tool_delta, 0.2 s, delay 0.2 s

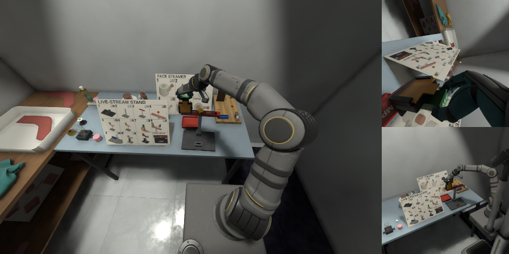R -29 423 534, 3 88 47, -100 0 7, 31, tips 13 17 104, 20 60 105, 5 60 105. Base. Head 2 52. Camera 1543, 0 78 62, 100 0 0

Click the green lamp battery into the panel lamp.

R508500513500500500484t503530490i499486497m499485494 B500500500 E499499
